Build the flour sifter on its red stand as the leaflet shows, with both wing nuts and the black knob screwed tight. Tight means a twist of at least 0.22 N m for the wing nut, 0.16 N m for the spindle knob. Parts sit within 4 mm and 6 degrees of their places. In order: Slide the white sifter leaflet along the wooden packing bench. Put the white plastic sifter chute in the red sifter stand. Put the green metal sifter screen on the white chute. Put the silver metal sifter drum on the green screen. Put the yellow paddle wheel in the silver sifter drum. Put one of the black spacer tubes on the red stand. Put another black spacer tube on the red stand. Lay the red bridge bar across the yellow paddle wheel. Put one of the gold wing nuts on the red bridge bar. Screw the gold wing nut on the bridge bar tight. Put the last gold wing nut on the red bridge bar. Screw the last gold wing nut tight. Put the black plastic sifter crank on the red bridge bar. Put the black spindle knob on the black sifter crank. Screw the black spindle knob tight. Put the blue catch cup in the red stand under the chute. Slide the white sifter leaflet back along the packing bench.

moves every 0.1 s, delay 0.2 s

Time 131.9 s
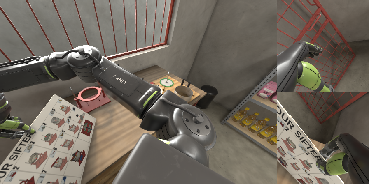C543 R391597297543588518419547464000t518541624i523554626m507550625r490543556l478542550e461538321 L379558202500600500593501462096t515512623i521394624m504394625r487393622l472396602e408554130 E442542

R502499500
hold
R501499500501499500500
R501499500501497500500
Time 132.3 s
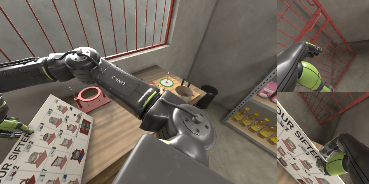C543 R390597297542589520420546461000t517541624i523554626m507550625r490543556l478542550e460538320 L379558202499600500593501462096t515512623i521394624m504394625r487393622l472396602e407554130 E442542

R502499501500496500500
R502498501500493500500t498533483
R502498501500491500500
R501498500500490500500e497500495
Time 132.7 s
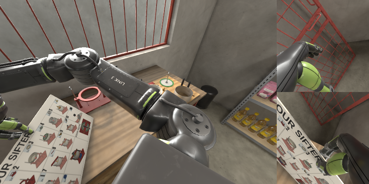C543 R390598298541589522422546458000t517541624i523554626m507550624r490543556l478542550e460539320 L379558202500600500593501462096t515512623i521394624m504394625r487393622l472396602e408554130 E442542

R501498500500490500500
R501498500500492500500
R502499501500495500500
R502499501500497500500
